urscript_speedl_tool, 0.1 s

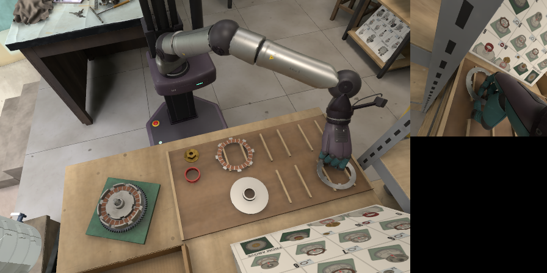R 345 680 333, 0 100 0, -4 0 -100, 4, tips 18 32 106, 19 60 108, 7 44 70, -9 40 61, -21 39 56. Camera 689, -5 84 54, 100 6 0

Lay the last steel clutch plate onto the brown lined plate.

speedl(in_tool([0.001, 0.000, -0.007, 0.00, 0.00, 0.00]), a=5)
rq_move(251)
set_thumb([0.000, 0.000, 0.000])
set_index([0.000, 0.000, 0.000])
set_middle([0.000, 0.001, -0.018])
set_ring([0.000, 0.009, -0.011])
set_little([0.000, 0.010, -0.006])
